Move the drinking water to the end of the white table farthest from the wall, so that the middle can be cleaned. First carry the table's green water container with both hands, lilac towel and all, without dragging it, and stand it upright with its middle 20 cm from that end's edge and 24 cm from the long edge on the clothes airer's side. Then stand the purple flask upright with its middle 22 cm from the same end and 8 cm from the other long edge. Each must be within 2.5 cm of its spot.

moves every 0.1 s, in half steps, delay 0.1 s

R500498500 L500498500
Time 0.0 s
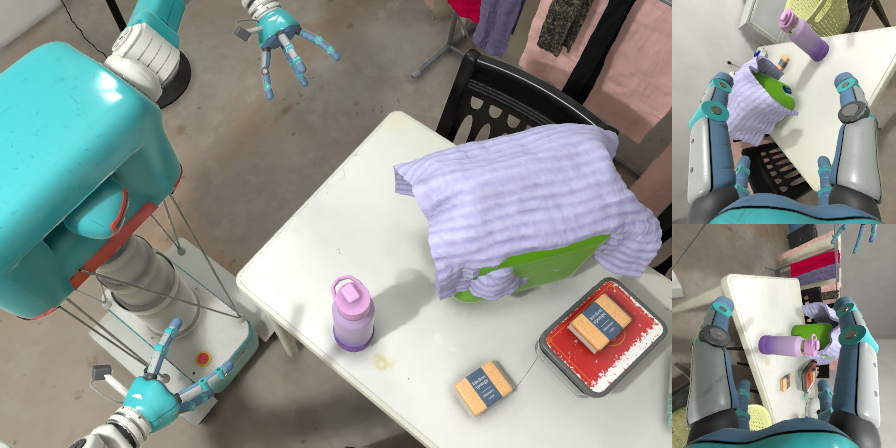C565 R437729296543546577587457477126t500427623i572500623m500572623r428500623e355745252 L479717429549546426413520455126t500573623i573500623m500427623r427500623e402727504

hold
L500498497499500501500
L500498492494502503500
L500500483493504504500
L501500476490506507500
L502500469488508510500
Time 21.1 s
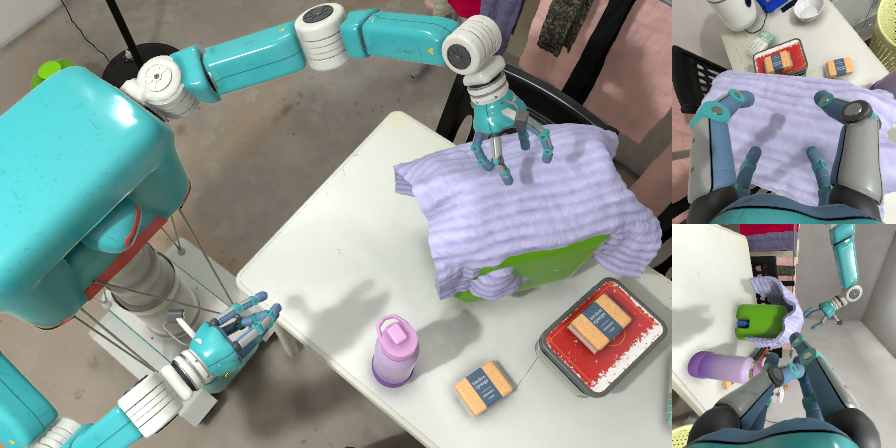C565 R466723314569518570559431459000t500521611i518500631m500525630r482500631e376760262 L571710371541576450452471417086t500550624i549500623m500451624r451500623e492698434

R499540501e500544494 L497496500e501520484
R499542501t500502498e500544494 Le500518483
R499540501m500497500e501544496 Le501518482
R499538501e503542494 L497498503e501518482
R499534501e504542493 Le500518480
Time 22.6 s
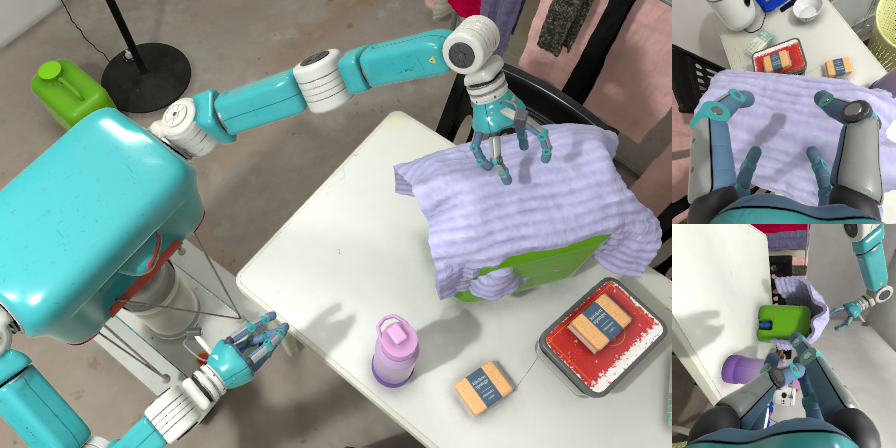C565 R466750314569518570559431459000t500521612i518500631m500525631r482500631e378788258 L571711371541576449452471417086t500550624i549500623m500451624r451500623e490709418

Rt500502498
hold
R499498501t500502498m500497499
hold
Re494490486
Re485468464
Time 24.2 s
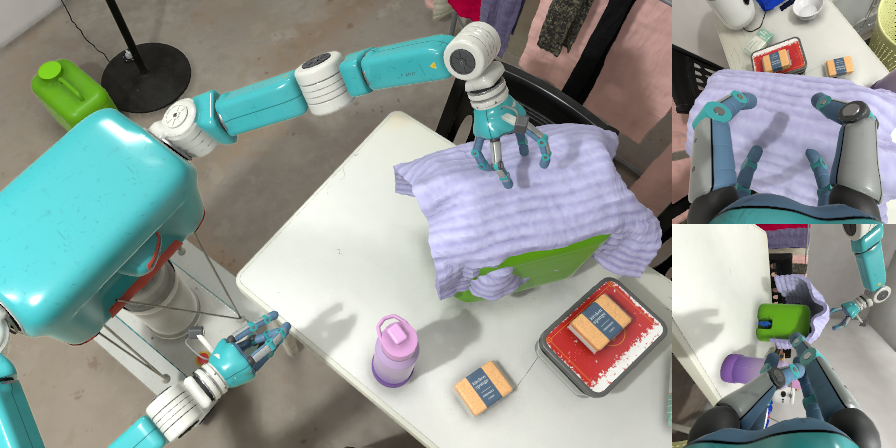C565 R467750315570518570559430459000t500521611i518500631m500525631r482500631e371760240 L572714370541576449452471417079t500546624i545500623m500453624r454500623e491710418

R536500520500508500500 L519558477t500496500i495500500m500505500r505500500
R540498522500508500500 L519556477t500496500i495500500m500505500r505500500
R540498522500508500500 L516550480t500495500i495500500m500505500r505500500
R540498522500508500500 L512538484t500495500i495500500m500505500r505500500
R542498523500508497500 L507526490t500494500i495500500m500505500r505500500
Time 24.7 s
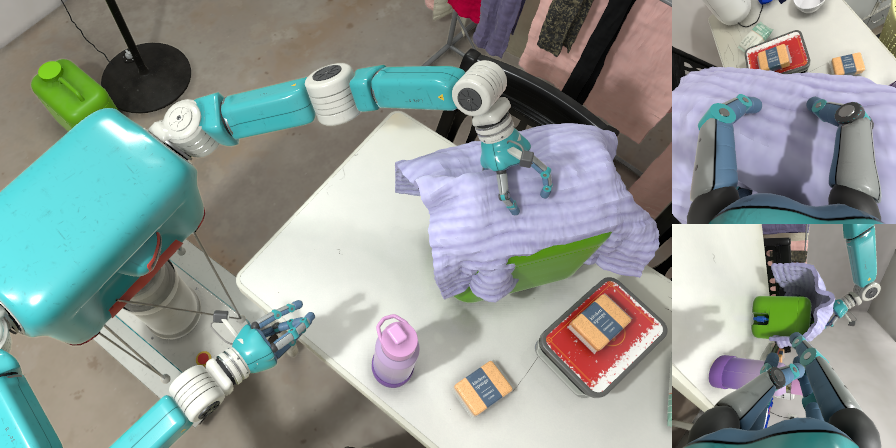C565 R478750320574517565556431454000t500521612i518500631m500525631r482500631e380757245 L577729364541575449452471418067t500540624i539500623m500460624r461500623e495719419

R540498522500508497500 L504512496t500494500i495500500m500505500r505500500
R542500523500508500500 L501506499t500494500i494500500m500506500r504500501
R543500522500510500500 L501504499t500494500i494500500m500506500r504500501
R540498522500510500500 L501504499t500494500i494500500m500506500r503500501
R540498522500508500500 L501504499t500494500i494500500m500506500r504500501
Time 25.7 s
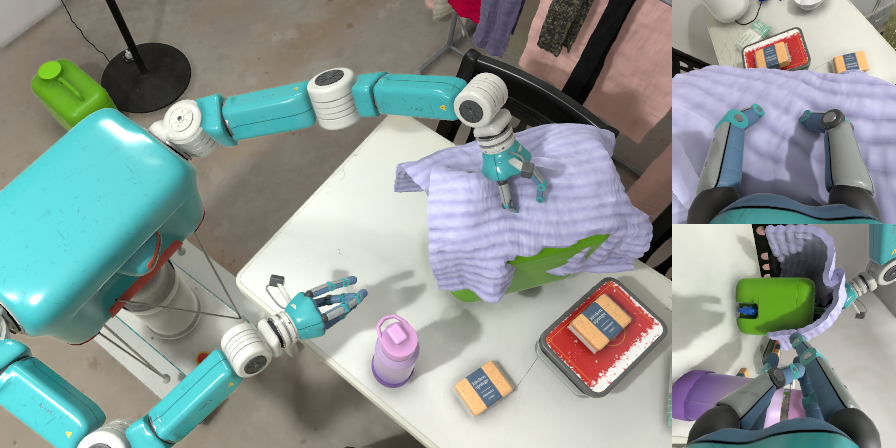C565 R502751332584516552547430446000t500521612i518500631m500525631r482500631e398760264 L578733363541575449452471418036t500522623i523500623m500472624r479500622e495722418

R542500523501510499500m500497499e526498542 Lt500495500i495500500r504500501
R540500522500508500500e527498545 L500504497t500494499i494500499m500508499r504500500
R542498520500508500500 L501504496t500494500i493500499m500508499r505500500
R543498522501508499500m500497499 L501504496t500495500i493500499m500503499r505500500
R543498522501508499500 L501506496t500494500i497500499r505500500
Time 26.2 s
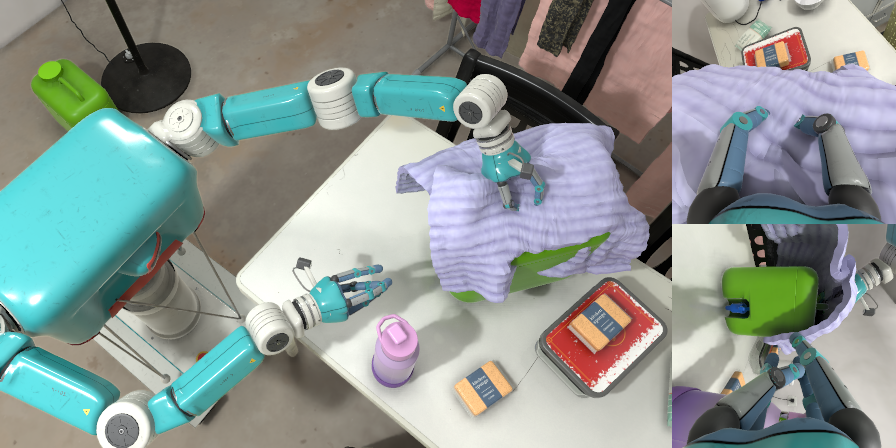C565 R514751338588515546542430442000t500521611i518500631m500525630r482500631e406759275 L578734362541575449452471418025t500515624i520500624m500476625r484500623e496722419

R542498520500508500500 L501508493t500495498i492500497m500509497r505500498
R539498520500508500500 L503508494t500486492i478500489m500523490r518500490
R534500519500508500500m500497500 L503510494t500478485i467500479m500535480r529500480
R527500512500506500500 L503510494t500475483i465500475m500536476r532500476
R516498507e506486520 L501508496t500477484i470500477
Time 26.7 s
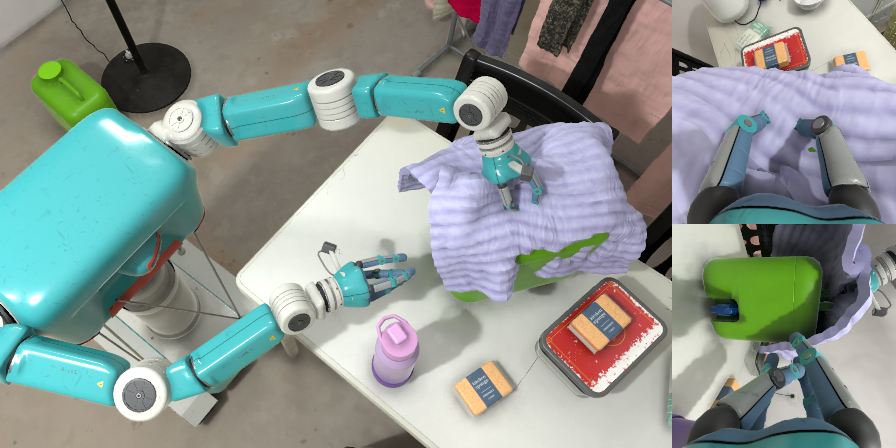C565 R524751343591514539537430439000t500521611i518500631m500525630r482500631e411756290 L578735362541575449452470418014t500510622i512500622m500482622r488500621e496723419

Re503490506 L500510494t500478485i471500478m500531478r530500478
R501498501 Lm500531479
L501512493
hold
L501510493
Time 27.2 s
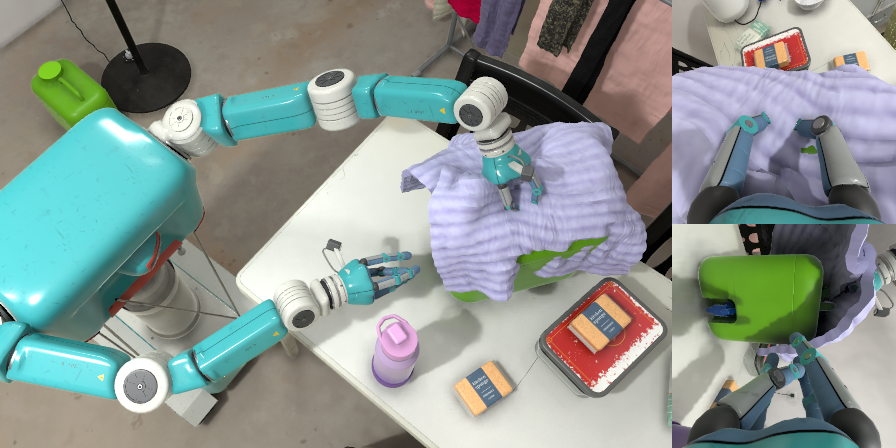C565 R526751344591514539537430439000t500521611i518500631m500525631r482500631e412754292 L578735362541575449452470418013t500510622i512500621m500484622r488500621e496723418

hold
L501508493
L501506493
L501502493
L500498494
L500494494
L500488494
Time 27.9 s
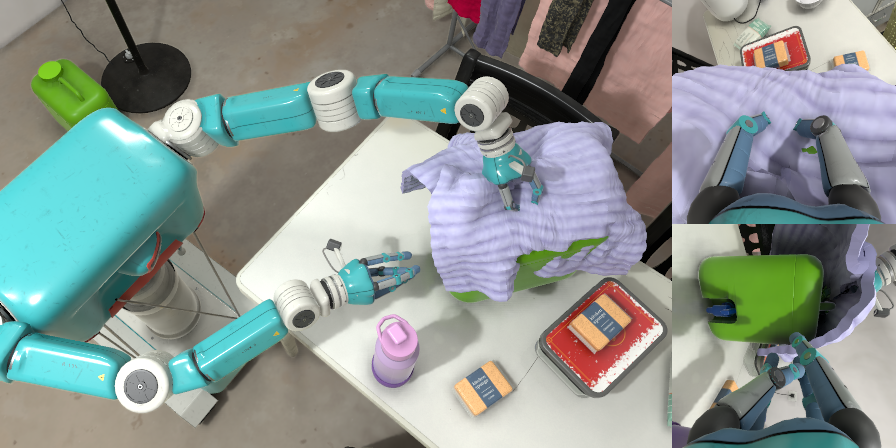C565 R526751344591514539537430439000t500521611i518500631m500525631r482500631e412754292 L578735362541576449452470417013t500510622i511500621m500483622r488500621e496722417

L500484494
L500482494
hold
hold
hold
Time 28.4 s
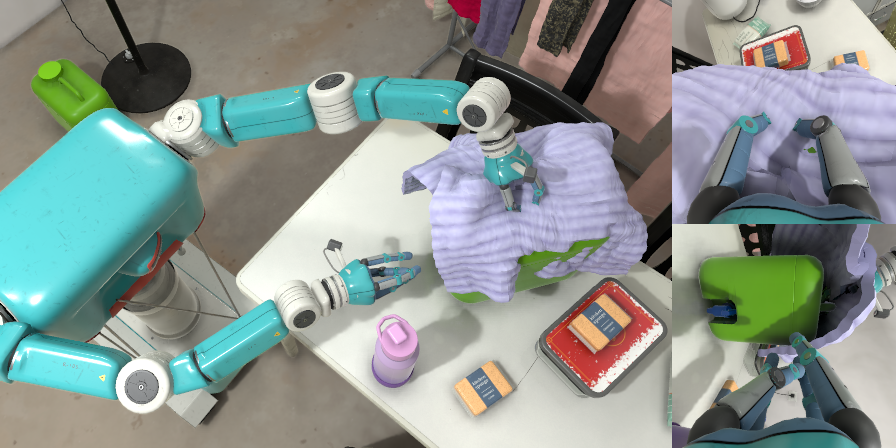C565 R526751344591514539537430439000t500521611i518500631m500525631r482500631e412754292 L578735361540576450453470417013t500510622i511500621m500483622r488500621e495721416

R497498500m500497499
hold
hold
hold
hold
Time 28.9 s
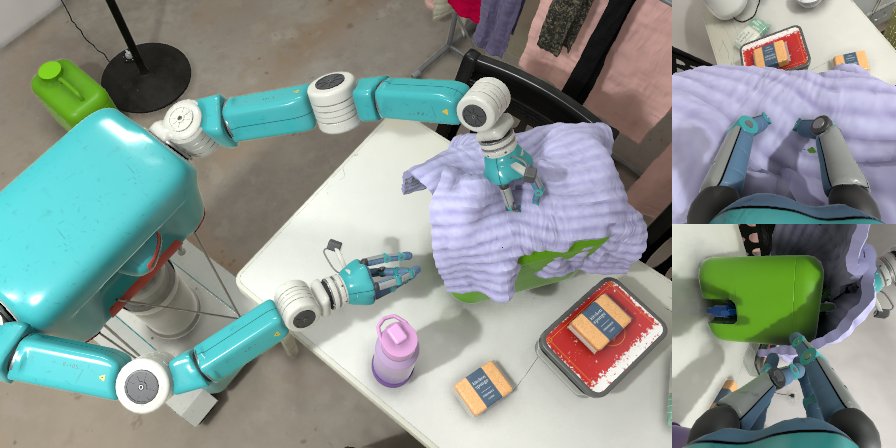C565 R526751344591514539537430439000t500521611i518500631m500525630r482500631e412754292 L578735361540576450453470417013t500510622i511500621m500483622r488500621e495721416

L496472496
L493462496
Rm500497500 L489448495
L480432495m500531478
R492492500500502497500 L464424488
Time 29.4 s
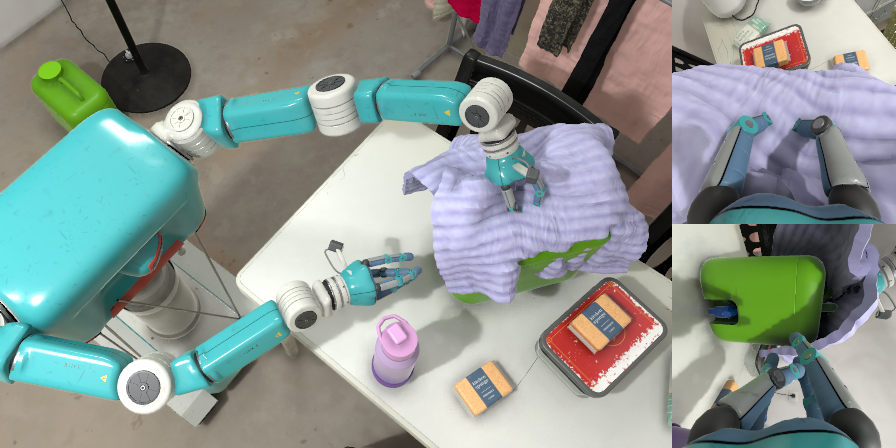C565 R527752343591515539537430439000t500521611i518500631m500525630r482500631e412754292 L579734361540577450453471417014t500510622i511500621m500483623r488500621e495720414

R489490500 L446424484
L434436482
L432452479
R493500502 L433458478m500533476
R492500503500498500500 L434456482
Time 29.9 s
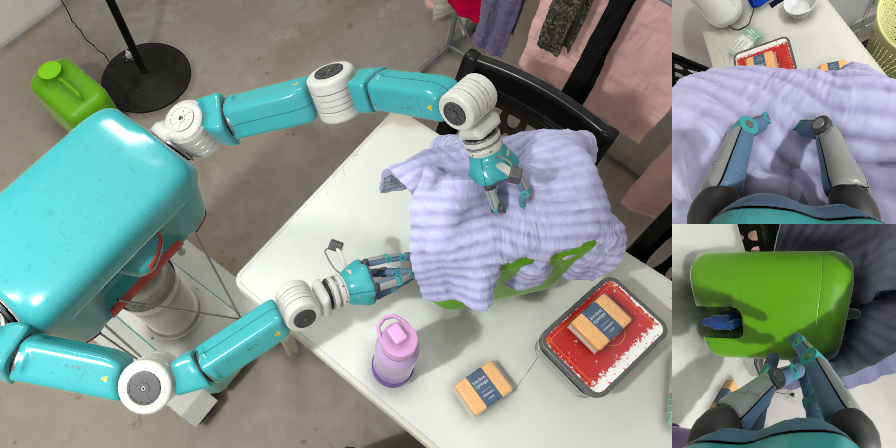C565 R527752343591514538536430438000t500521611i518500631m500525631r482500631e412755292 L568727356539577449453469417014t500510622i511500621m500482623r488500621e495719422

R478496506500496500500 L431440497500498492500
R463492509499496499500 L431444514500496492500
R457496522500492500500 L433454527498494493500
R456498532500490500500m500496499e494514480 L437468543500490497500
R457500536500488500500m500495499 L440472548500488497500
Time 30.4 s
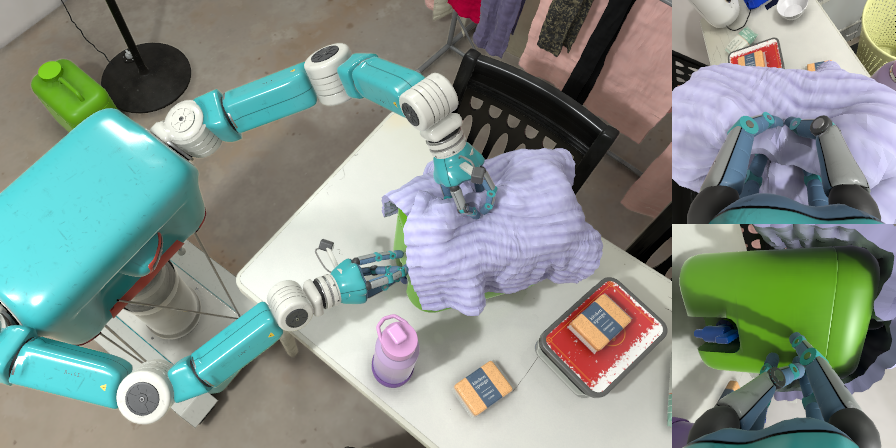C565 R521752346590514541538430440000t500521612i518500631m500524630r482500631e411759289 L554723356543576451456470415015t500510622i510500621m500482624r488500621e493719433

R457498539500486500500m500495499 L440470548498488496500
R456498541500486500500t500501498m500495499 L439466550498490496500
R457500539500488500500m500495499 L439468550498490496500
R460500536500488500500t500501499m500494499 L440470548498488496500
R461500538500486500500t500502498 L442470550500488497500
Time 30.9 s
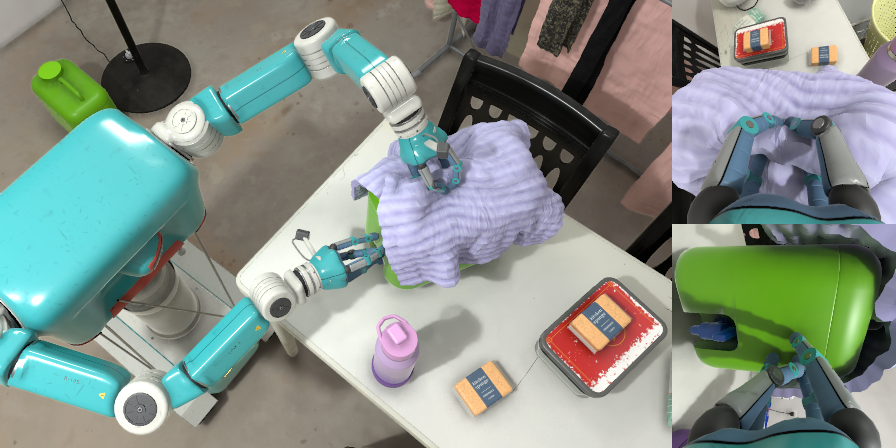C565 R511753355585514551545430444000t500520612i518500631m500522630r482500631e409763285 L542725370548576456466470411015t500510622i511500621m500481624r488500621e488720450

R460498539500486500500t500501499m500494499 L442468547500488497500
R460498539500486500500t500502498 L442468547498488496500
R466498536499488499500t500501498m500493498 L449470542498490496500
R471498530499490499500t500502498e500490497 L456470535500492497500
R478498523500492500500t500501498m500493498e501488499 L465470525500494497500
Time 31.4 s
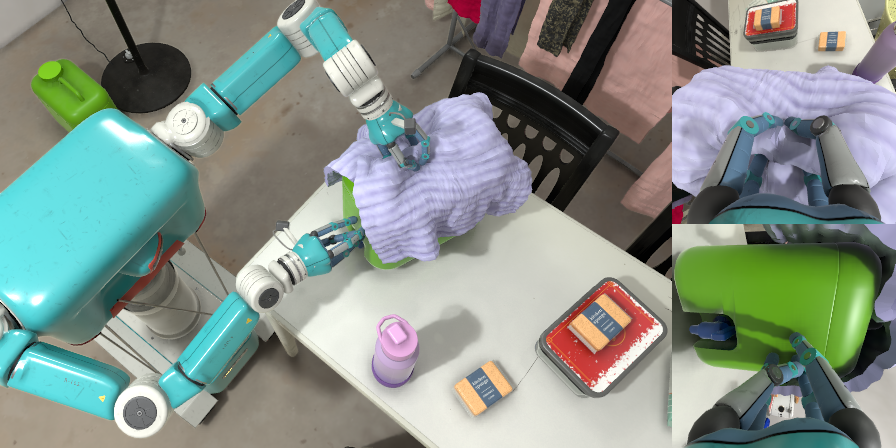C565 R501754364579514560550430450000t500519612i518500631m500521630r482500631e408765284 L530726383553576462476471407015t500510622i510500621m500481624r488500621e479719464

R483496517500494500500t500502498m500492498e501496501 L472466518
Rm500490497 L480466509500498497500
R494496506m500489497
R494494503500498500500t500502498m500487496
Rt500502497m500486496
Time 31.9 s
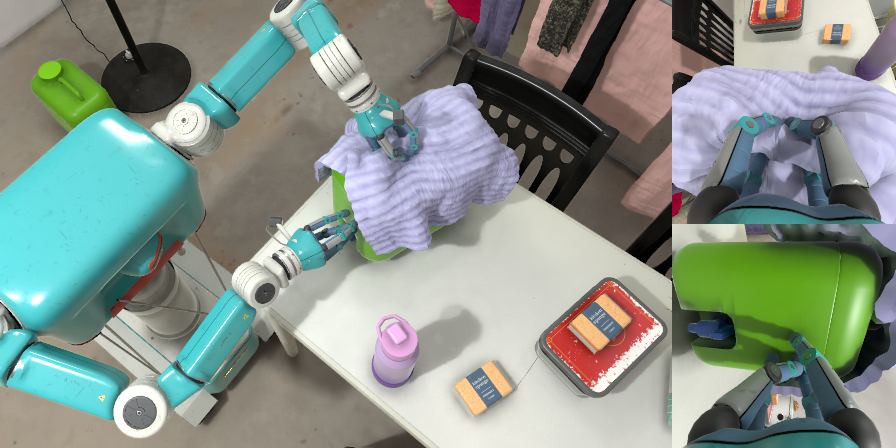C565 R498755368577514563552430452000t500519612i518500631m500520629r482500631e408765284 L526726387554577465481471406015t500510622i510500621m500481624r488500621e476718467

Rt500502498m500485496
Rt500503497
Rt500502497
hold
hold
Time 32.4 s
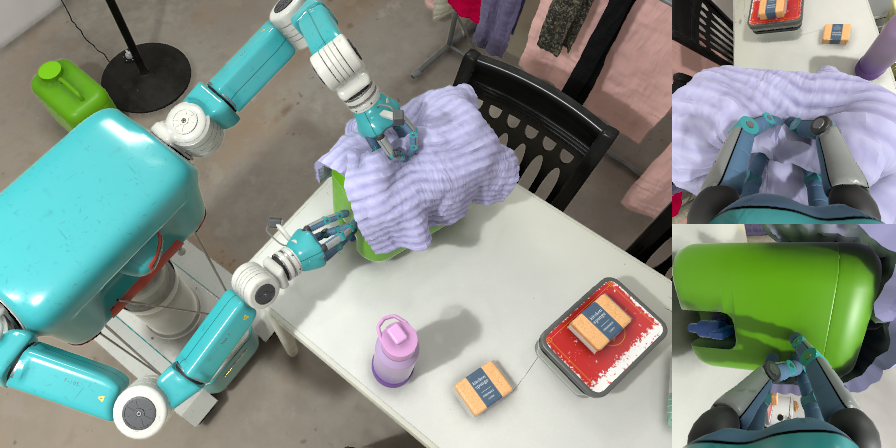C565 R498755367576513563552430452000t500518613i518500631m500519630r482500631e408765283 L526726387554577465480471406015t500510622i510500621m500481624r488500621e476718467

Rm500487496
Rt500503497m500486496
Rt500503496m500487496
R496496504t500503497
Rt500503496
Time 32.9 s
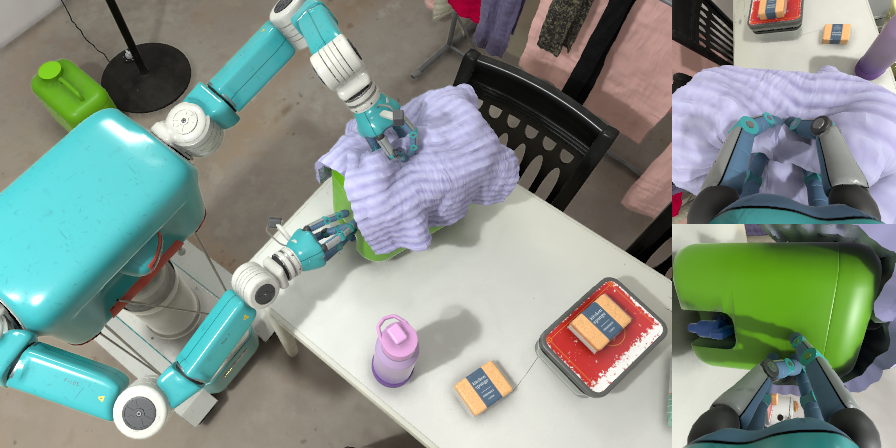C565 R498755368576514563552430452000t500516613i518500631m500519630r482500631e408765283 L526726387554577465480471406015t500510622i510500621m500481624r488500621e476718467

Rt500502497
Rt500503496
Rt500503497
Rt500503497
R494496506 L489466500
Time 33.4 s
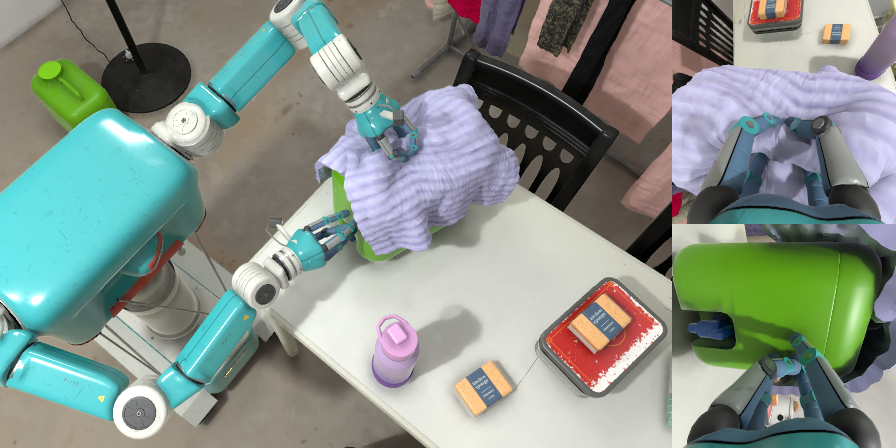C565 R498755367576513563552430452000t500515612i518500631m500518629r482500631e408765283 L526726387554577465480471406015t500510622i510500621m500481624r488500621e476718467

R496504504t500504496 L489474500
R494512503 L490482499
R496516502t500501498 L489486497
R496516502t500503497 L490484496
R494514503 L490484499
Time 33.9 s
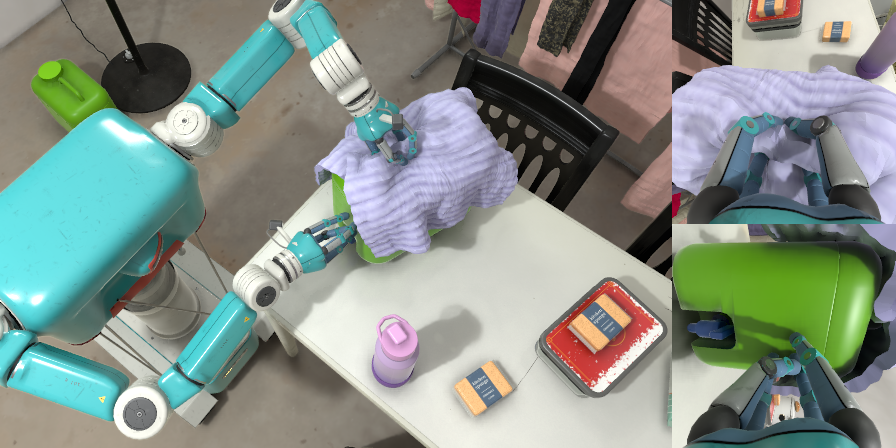C565 R498757367576514563552430452000t500515612i518500631m500517629r482500631e407767283 L526729387554577465480471406015t500510622i510500621m500481624r488500621e475718468

R494514506t500504496m500489497 L492482500
R494514506 L492480500
R496512504t500503497 L490480499
R493508502t500504497m500488496 L490480499
R490502499t500504496 L493484502
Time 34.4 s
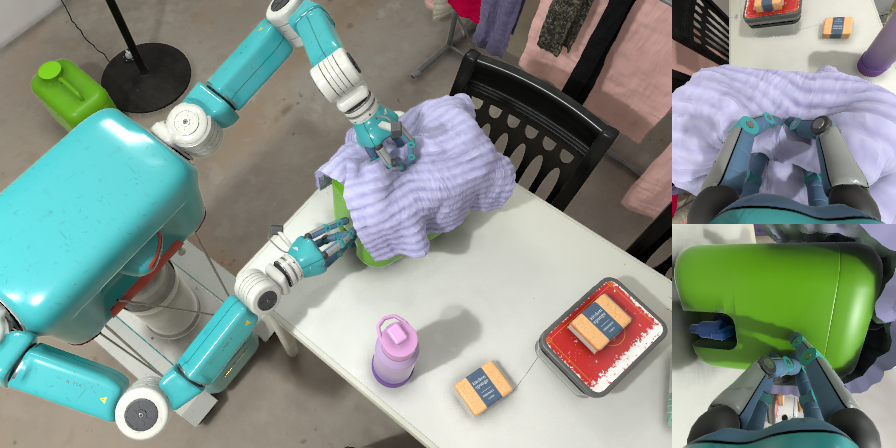C565 R498763367576513563552430452000t500515612i518500631m500517630r482500631e406770284 L526733386554577465480471406015t500510622i510500621m500482624r488500621e474719470

R489498495t500502498m500498500 L494488500
R486496492t500503497m500504501 L496492502
R487494493m500505501 L496498502501500499500
R490494493t500503497m500504501 L497502500
R494494497m500504501 L497504500
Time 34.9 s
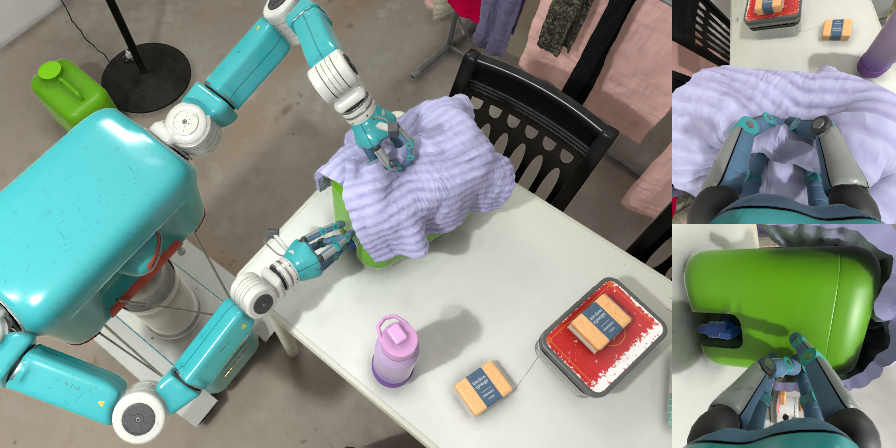C565 R496764366576514563553430452000t500516611i518500631m500521631r482500631e405772282 L525734386555575464480470407014t500510622i510500621m500482623r488500621e473719471

Rt500502498m500503501
Rt500502498m500502501 Lm500532477
Rt500503498m500497500
Rt500502499
Rt500503499
